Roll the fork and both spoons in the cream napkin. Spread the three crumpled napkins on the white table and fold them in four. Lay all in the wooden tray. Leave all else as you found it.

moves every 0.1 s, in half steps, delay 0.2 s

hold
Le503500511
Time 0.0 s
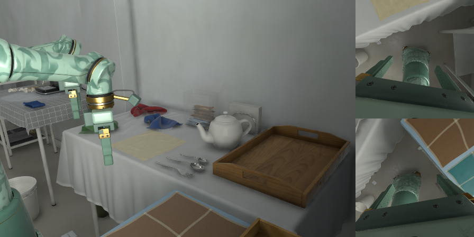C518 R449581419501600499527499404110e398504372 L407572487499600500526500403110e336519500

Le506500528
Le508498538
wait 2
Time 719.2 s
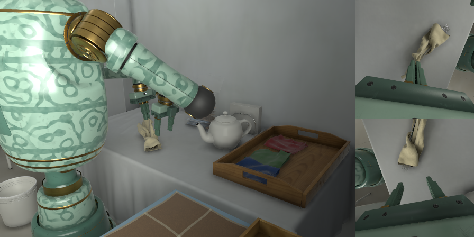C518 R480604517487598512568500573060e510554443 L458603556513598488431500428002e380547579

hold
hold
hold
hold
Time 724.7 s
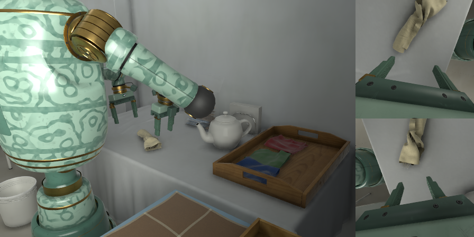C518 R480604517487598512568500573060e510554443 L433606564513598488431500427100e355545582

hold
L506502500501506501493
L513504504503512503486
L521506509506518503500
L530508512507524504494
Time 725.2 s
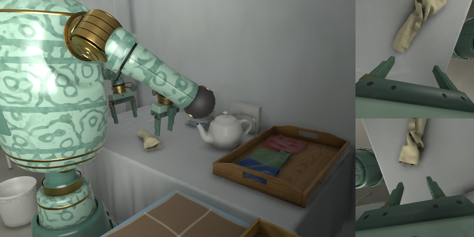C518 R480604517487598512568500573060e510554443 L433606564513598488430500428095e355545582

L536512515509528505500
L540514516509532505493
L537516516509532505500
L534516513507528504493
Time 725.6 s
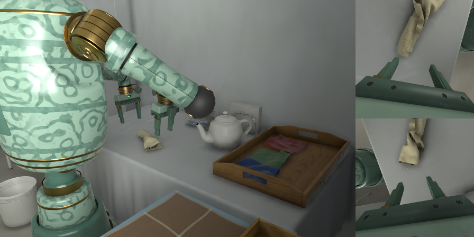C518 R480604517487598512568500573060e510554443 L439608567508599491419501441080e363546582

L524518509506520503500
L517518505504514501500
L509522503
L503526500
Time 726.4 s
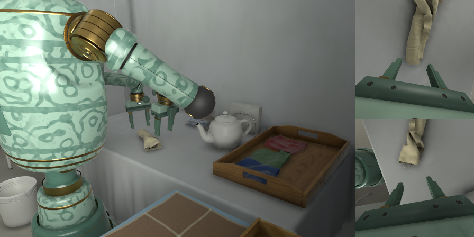C518 R480604517487598512568500573060e510554443 L447618570502600495408500462066e375550578

L500524500
L500516500
L500508500
hold
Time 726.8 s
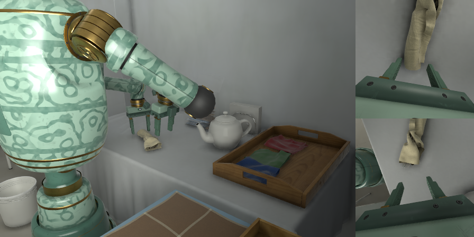C518 R480604517487598512568500573060e510554443 L447624570502600495408500462066e376553576

hold
hold
L499498499500500500492
hold
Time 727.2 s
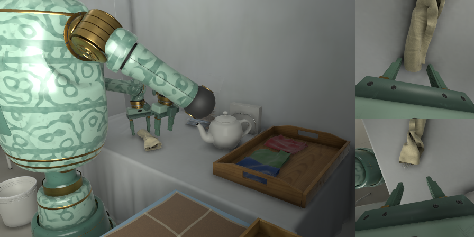C518 R480604517487598512568500573060e510554443 L447625570502600495408500462066e376553576

hold
hold
L500500500500500500493
hold
hold
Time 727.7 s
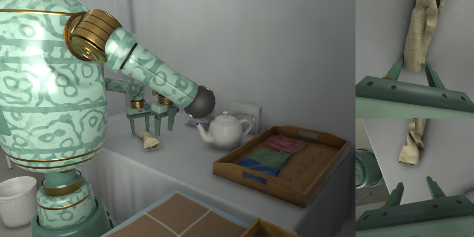C518 R480604517487598512568500573060e510554443 L447625570502600495408500462058e376553576

hold
L500498500500500500492
hold
hold
L499500499
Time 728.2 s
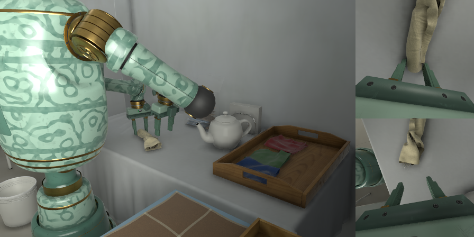C518 R480604517487598512568500573060e510554443 L447625570502600495408500462043e376553576

L499500499500500500491
hold
hold
hold
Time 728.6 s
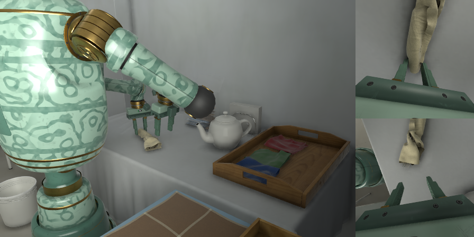C518 R480604517487598512568500573060e510554443 L447625570502600495408500462034e376553576

L500498500500500500493
hold
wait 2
L499500499500500500492
hold
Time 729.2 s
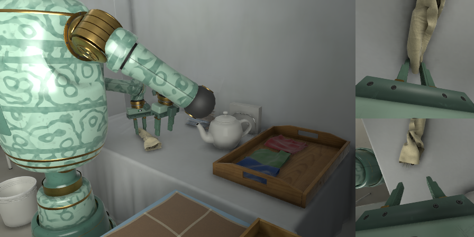C518 R480604517487598512568500573060e510554443 L447625570502600495408499462027e376553576

hold
hold
L500498500500500500492
hold
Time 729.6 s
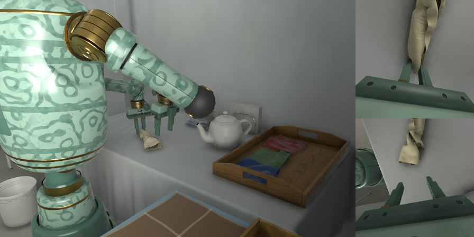C518 R480604517487598512568500573060e510554443 L447625570502600495408499462019e376553576

hold
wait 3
L500500500501500499497
hold
L499500499500500500497
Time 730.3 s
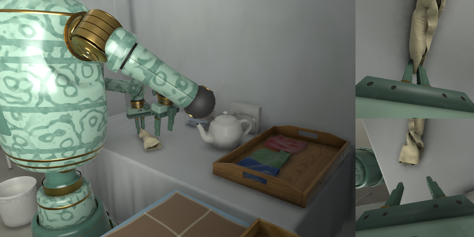C518 R480604517487598512568500573060e510554443 L447625570502600495408500462011e376553576

hold
hold
hold
R497502497500504500497
R494506494500508500495 L500500500500500500506
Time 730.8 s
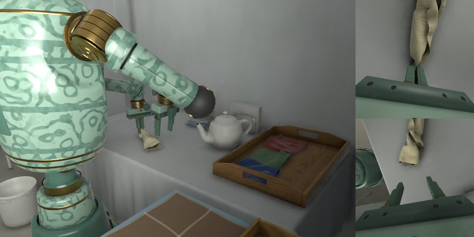C518 R480604517487598512568500573060e510554443 L447625570502600495408500462004e376553576

R491512492501514501500
R488516489501520501500
R486520486501524501500
R484524485501526501495e484522479
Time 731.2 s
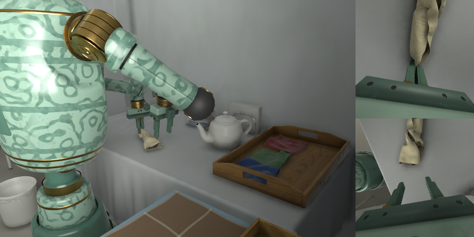C518 R478606516488598513574500567055e510555441 L447625570502600495408500462004e376553576

R484524485503526500500
R484524485503526500500
R486522486501524501500
R486518489501522501495
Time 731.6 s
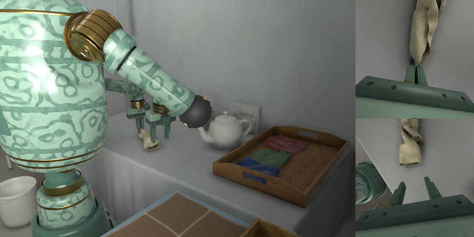C518 R475611513490598517585500552050e507559437 L447625570502600495408500462004e376553576

R490514493501516501500
R493510493501510501500
hold
hold
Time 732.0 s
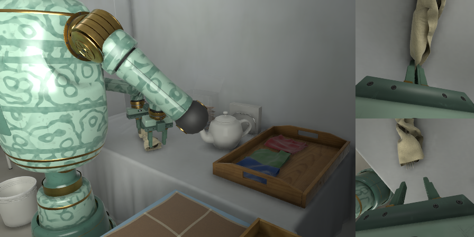C518 R473615511492598519592500540045e504562434 L447625570502600495408500462004e376553576

hold
R499504501501500501497
R497508503504500501495
R496512504509500503500
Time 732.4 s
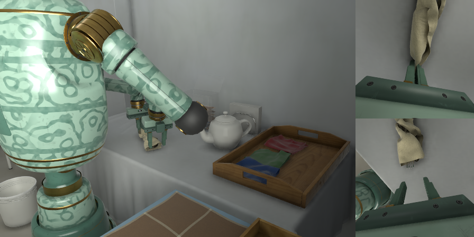C518 R473615511491598520592500539044e504562433 L447625570502600495408500462004e376553576

R493516507511500503497
R492518509513500504500
R492518509511500505497
R492514509509500505500
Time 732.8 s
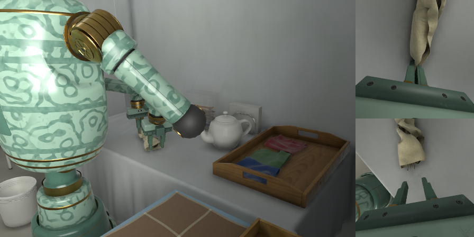C518 R471619512490596526592500539037e502564431 L447625570502600495408500462004e376553576

R490510510506500503500
R490506513504500501500
R490502516
R491500519
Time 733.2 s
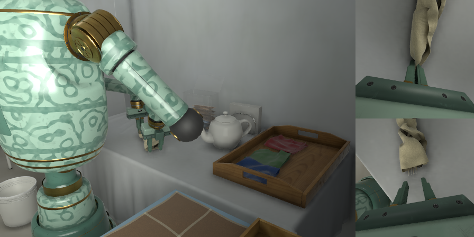C518 R470622514487594531592500539034e500566429 L447625570502600495408500462004e376553576

R491500519
R491500519
R491500519
R495500514
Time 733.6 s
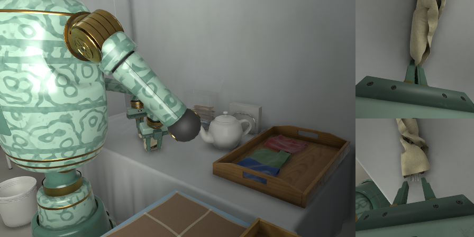C518 R468622518487594532592500539034e499567432 L447625570502600495408500462004e376553576

R499498510
R499498504
hold
hold
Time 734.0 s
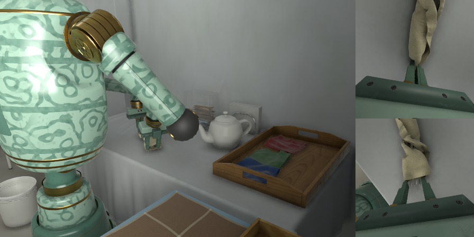C518 R467622521487594532592500539034e498568436 L447625570502600495408500462004e376553576

hold
R500500500500500500497
hold
R499498501500500500497
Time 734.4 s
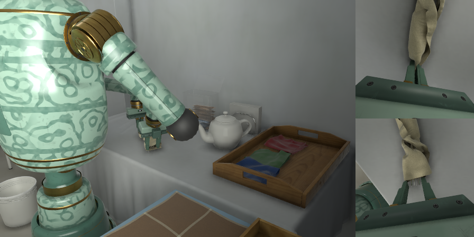C518 R467622521487594532592500539032e498568436 L447625570502600495408500462004e376553576

hold
R500500500500500500497
R500500500
R500500500500500500497
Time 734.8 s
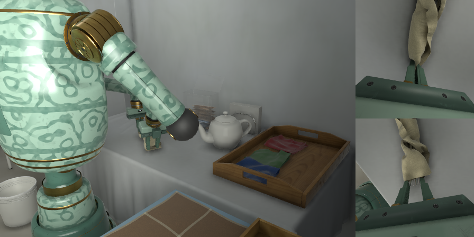C518 R467622521487594532592500538026e498568436 L447625570502600495408500462004e376553576

hold
R499500499500500500497
hold
R499500499500498500497
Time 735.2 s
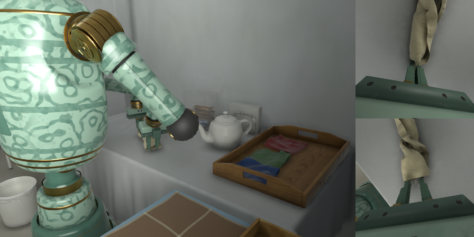C518 R467622521487594532592500538024e498568436 L447625570502600495408500462004e376553576

hold
hold
hold
hold
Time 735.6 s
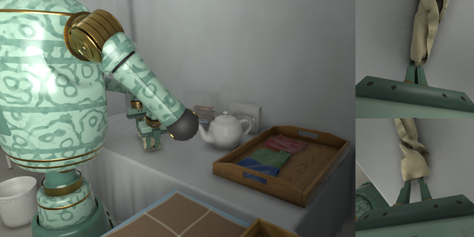C518 R467622521487594532592500539023e498568436 L447625570502600495408500462004e376553576

hold
hold
R499500501500500500497
hold
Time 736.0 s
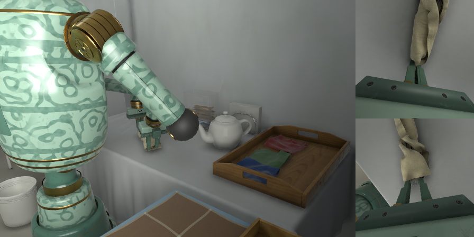C518 R467622521487594532592500539023e498568436 L447625570502600495408500462004e376553576

hold
hold
hold
R501498499
hold
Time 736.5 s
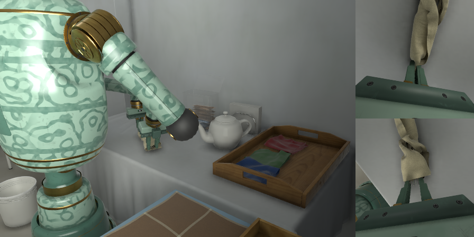C518 R467622521487594532592500539023e498568436 L447625570502600495408500462004e376553576

R501500496
R501500493
R504498490
R504498490
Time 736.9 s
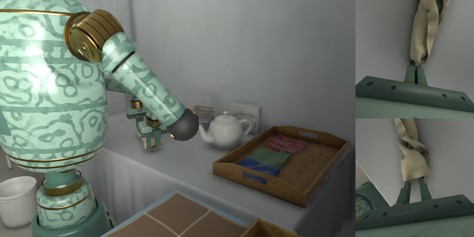C518 R467622521487594532592500539023e498568436 L447625570502600495408500462004e376553576

R504500490
R504500487
R505500486
R505500486
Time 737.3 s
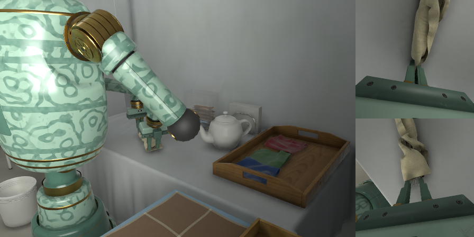C518 R468622519487594532592500539023e499567434 L447625570502600495408500462004e376553576

R504500487
R505500486 L499500499
R505500486
R505500486
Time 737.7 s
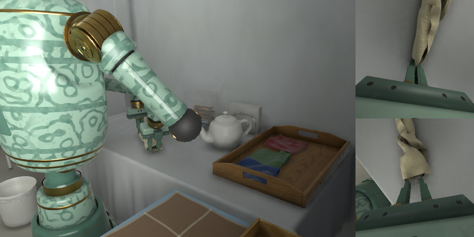C518 R469622516487594532592500539023e500566431 L447625570502600495408500462004e376553576

R504498490
R503498491
R503498491
R503498491
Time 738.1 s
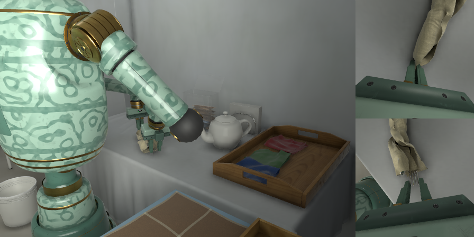C518 R470622513487594532592500539023e500566428 L447625570502600495408500462004e376553576

hold
R500500497
hold
hold
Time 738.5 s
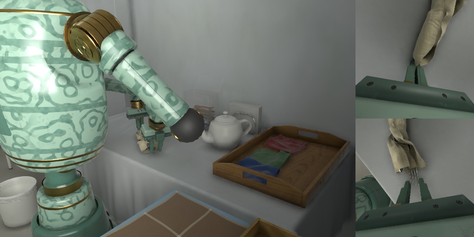C518 R471622512487594531592500539023e501565427 L447625570502600495408500462004e376553576

L500500500
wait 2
R500498500
hold
R500498497
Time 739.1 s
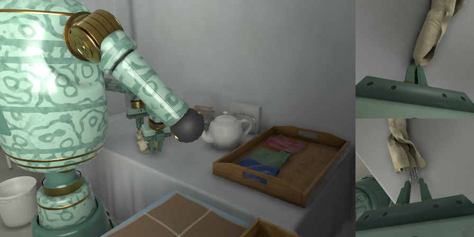C518 R471622512487594532592500539023e501565427 L447625570502600495408500462004e376553576

R501500496
R503500494
R503498494
R501498493
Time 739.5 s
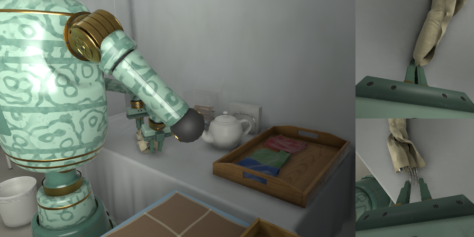C518 R471622512487594532592500539023e501565426 L447625570502600495408500462004e376553576

R503500491
R504500490
R504500490
R503500489
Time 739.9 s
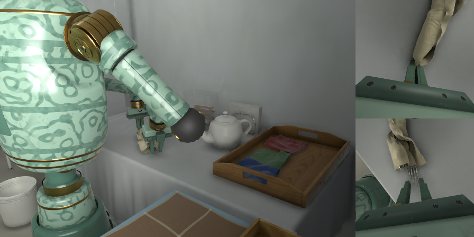C518 R471622510487594532592500539023e501564425 L447625570502600495408500462004e376553576

R504500487
R505498489
R504498490
R504500490
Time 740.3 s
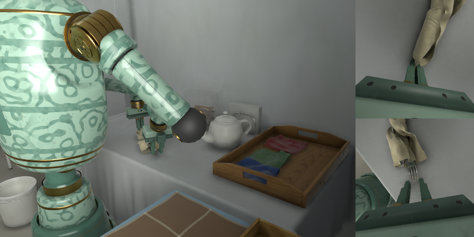C518 R472622508487594532592500539023e502564422 L447625570502600495408500462004e376553576

R505500489
R504498487
R504498487
R505500489
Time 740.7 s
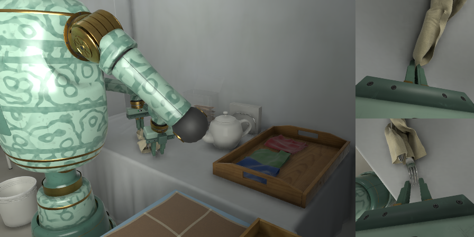C518 R473622505487594532592500539023e503562420 L447625570502600495408500462004e376553576

R504500490
R501500490
R503500491
R504500490
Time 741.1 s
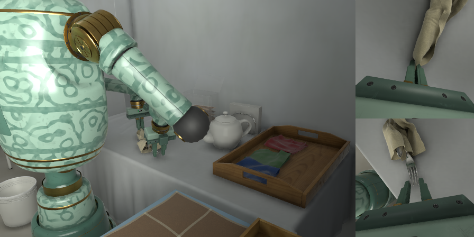C518 R474622503487594532592500539023e503561418 L447625570502600495408500462004e376553576

R503500491
R503500494
R501498496
R501498496
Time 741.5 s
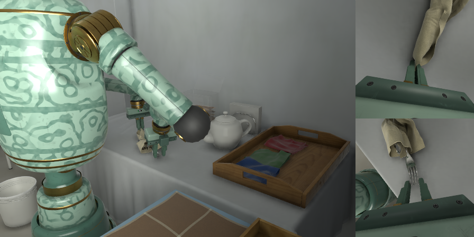C518 R475622501487594532592500539023e504561416 L447625570502600495408500462004e376553576

hold
R500500497
hold
hold
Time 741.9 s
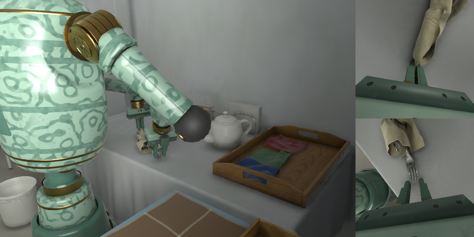C518 R475622500487594532592500539023e504560415 L447625570502600495408500462004e376553576

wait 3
R501498499
R503498494
R503500494
R503500494
R504500493
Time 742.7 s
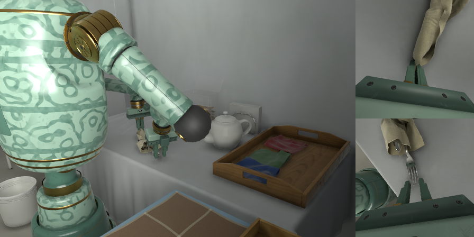C518 R476622500487594532592500539023e504560414 L447625570502600495408500462004e376553576

R504500490500498500500
R505500489
R505500489
R505500489
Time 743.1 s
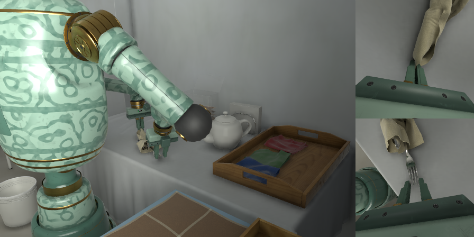C518 R476622498486594532592500539023e504559413 L447625570502600495408500462004e376553576

R504500487500498500500
R505498486
R507498487
R507500487500498500500
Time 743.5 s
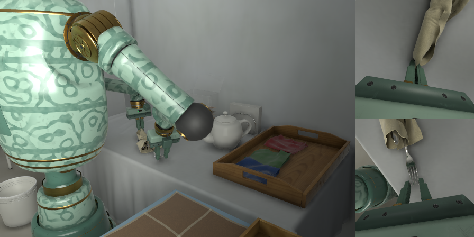C518 R478622496486594532592500540023e505557411 L447625570502600495408500462004e376553576

R507500487
R508500486500498500500
R508498486
R507498484500498500500
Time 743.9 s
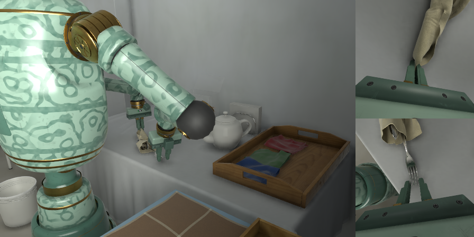C518 R479622493486594532591500541023e506555408 L447625570502600495408500462004e376553576

R507500484
R508500486500498500500
R508500486
R508500486500498500500
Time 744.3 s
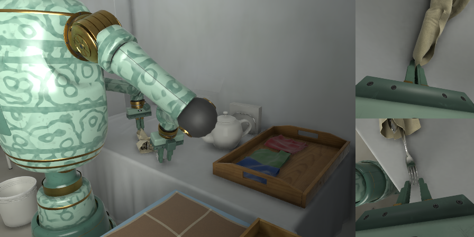C518 R481622490485594531591500542023e506553405 L447625570502600495408500462004e376553576

R508498486
R510498487500498500500
R508500489
R507500487500498500500
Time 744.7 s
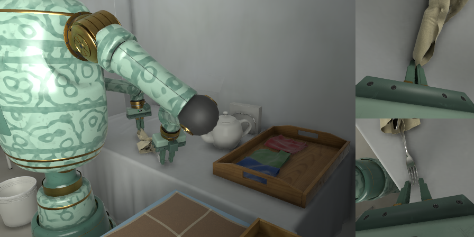C518 R483622487485594531590500544023e507551402 L447625570502600495408500462004e376553576

R507500487
R510498487500498500500
R510500487
R508500489500498500500
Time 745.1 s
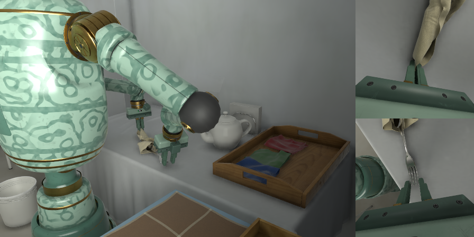C518 R484622484484594531590500544023e508548400 L447625570502600495408500462004e376553576

R508500486
R510498484499498499500
R511498486500496500500
R512500484500496500500
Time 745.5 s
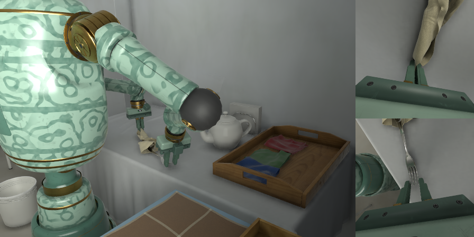C518 R486622482484594531589500546023e508546398 L447625570502600495408500462004e376553576

R511500486
R511500486500498500500
R511500486500498500500
R511500486500498500500
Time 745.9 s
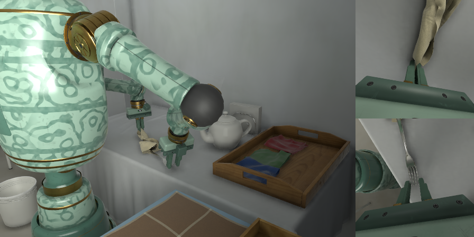C518 R489622479484594530588500548023e509543396 L447625570502600495408500462004e376553576

R511498486500498500500
R510498487
R508500489500498500500
R508500489500498500500
